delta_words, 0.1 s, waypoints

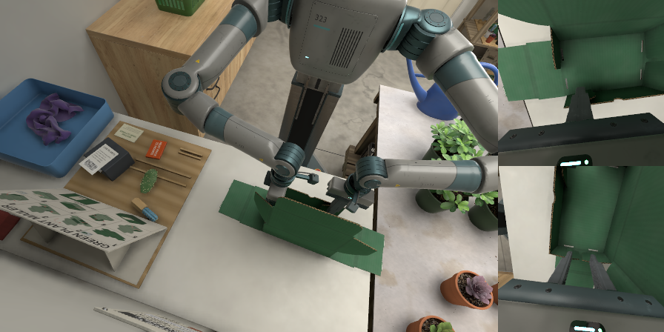R 125 785 347, -1 100 -1, -34 -1 -94, 44. L 330 812 327, -9 99 -4, -94 -8 33, 0. Base. Camera 875, 5 85 53, 100 -5 0

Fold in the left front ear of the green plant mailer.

R down 8 away 1 tipright 1 open 1 L right 56 up 21 near 47 tipaway 2 B499500500
